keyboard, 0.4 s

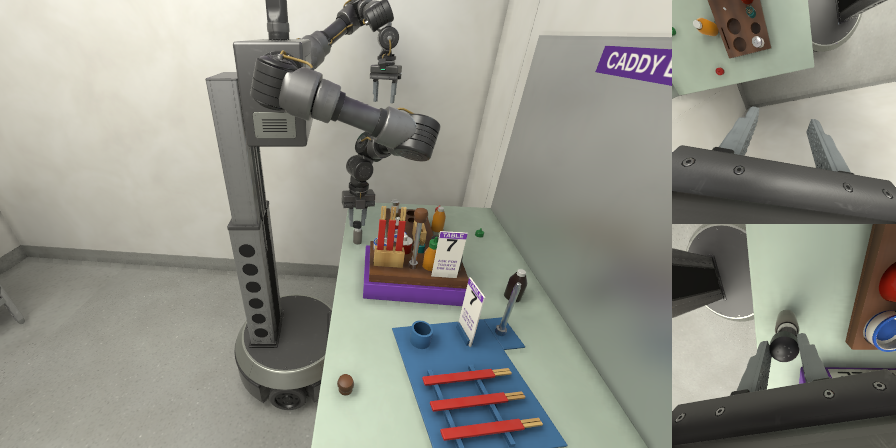R 78 595 1009, 0 100 0, 99 0 14, 33. L 189 225 1338, 1 100 0, -86 1 51, 60. Base. Camera 1507, 0 51 86, 100 0 0

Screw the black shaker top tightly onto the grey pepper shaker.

R> d4 f1 w4 q1 x6
